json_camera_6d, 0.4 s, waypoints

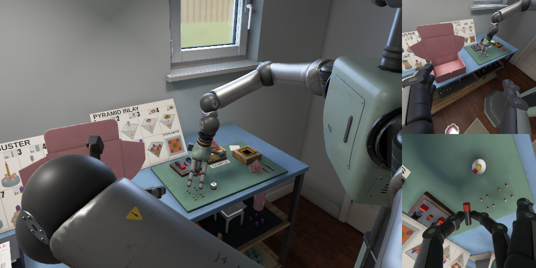R -22 156 1199, -23 83 52, -2 52 -85, 8, tips 0 -16 145, 23 91 138, 0 10 147, -23 91 138. L -152 105 530, -2 5 100, 100 2 2, 126, tips 0 76 145, 23 -74 147, 0 -74 147, -23 -74 147. Base. Camera 750, 2 -90 -44
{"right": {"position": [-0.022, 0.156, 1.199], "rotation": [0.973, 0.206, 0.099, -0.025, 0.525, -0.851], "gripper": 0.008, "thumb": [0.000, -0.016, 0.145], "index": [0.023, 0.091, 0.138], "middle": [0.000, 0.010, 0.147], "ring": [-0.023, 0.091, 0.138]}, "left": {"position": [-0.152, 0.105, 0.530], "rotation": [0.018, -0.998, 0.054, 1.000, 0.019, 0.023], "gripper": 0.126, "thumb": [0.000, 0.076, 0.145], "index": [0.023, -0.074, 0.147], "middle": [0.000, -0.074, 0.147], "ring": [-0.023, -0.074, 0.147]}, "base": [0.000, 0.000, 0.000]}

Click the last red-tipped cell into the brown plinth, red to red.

{"right": {"position": [-0.039, 0.104, 1.289], "rotation": [0.759, 0.419, -0.498, -0.634, 0.301, -0.712], "gripper": 0.000, "thumb": [0.000, -0.011, 0.143], "index": [0.023, 0.090, 0.139], "middle": [0.000, 0.000, 0.143], "ring": [-0.023, 0.090, 0.139]}, "left": {"position": [-0.153, 0.105, 0.530], "rotation": [0.018, -0.998, 0.054, 1.000, 0.019, 0.023], "gripper": 0.126, "thumb": [0.000, 0.076, 0.145], "index": [0.023, -0.074, 0.147], "middle": [0.000, -0.074, 0.147], "ring": [-0.023, -0.074, 0.147]}, "base": [0.000, 0.001, 0.000]}
